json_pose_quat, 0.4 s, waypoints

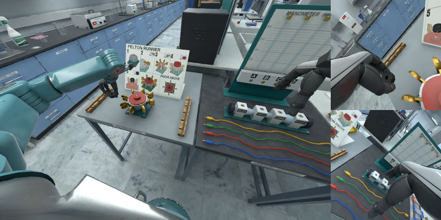R 497 -222 1147, 0 0 -100, 100 0 0, 96, tips 15 -12 123, 21 106 124, 4 106 125. L 482 444 987, -1 1 -100, -12 -99 0, 30, tips 15 -25 124, 21 -70 125, 4 -69 125. Base. Camera 141 27 1366, 64 23 -74, 34 -94 0
{"right": {"position": [0.497, -0.222, 1.147], "rotation": [0.000, 0.708, 0.707, 0.000], "gripper": 0.096, "thumb": [0.015, -0.012, 0.123], "index": [0.021, 0.106, 0.124], "middle": [0.004, 0.106, 0.125]}, "left": {"position": [0.482, 0.444, 0.987], "rotation": [0.003, -0.998, 0.061, 0.005], "gripper": 0.030, "thumb": [0.015, -0.025, 0.124], "index": [0.021, -0.070, 0.125], "middle": [0.004, -0.069, 0.125]}, "base": [0.000, 0.000, 0.000]}

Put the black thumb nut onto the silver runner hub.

{"right": {"rotation": [0.000, 0.707, 0.707, 0.000]}, "left": {"position": [0.503, 0.409, 0.991], "rotation": [0.000, -0.993, -0.120, 0.003], "gripper": 0.015, "thumb": [0.016, -0.039, 0.120], "index": [0.021, -0.060, 0.123], "middle": [0.004, -0.064, 0.123]}}
